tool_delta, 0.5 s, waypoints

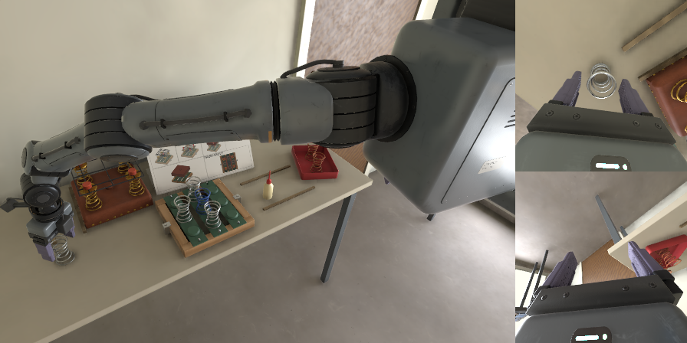R 508 663 814, -13 94 32, -99 -12 -4, 94. L -483 710 550, -14 99 3, 21 0 98, 69. Base. Camera 773, 3 62 78, 100 -5 0

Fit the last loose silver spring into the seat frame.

R500500500 L500500500500500500466 B500500500
